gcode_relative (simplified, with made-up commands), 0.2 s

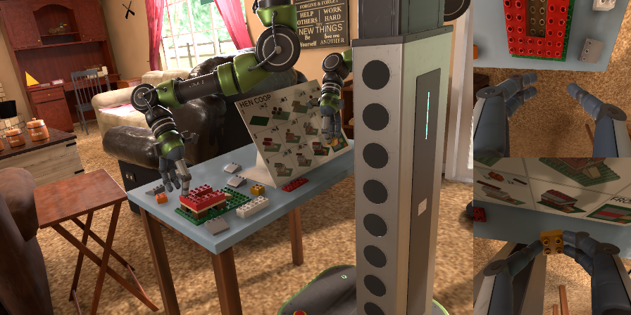R 165 -107 98, 0 -1 -100, 26 -96 1, 25, tips 0 -21 144, 12 21 146, -12 21 146. L 243 447 111, 0 0 -100, -100 5 0, 43, tips 0 30 146, 12 -29 146, -12 -29 147. Base. Camera -511 834 462, 74 -58 -33, -65 -75 -13

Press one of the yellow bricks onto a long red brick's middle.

T1 G91 G1 X11.6 Y30.7 Z4.1 A-0.2 B0.0 C-0.7 S10.3
T2 G91 G1 X0.1 Y-0.3 Z0.0 A0.0 B0.0 C0.0 S42.7
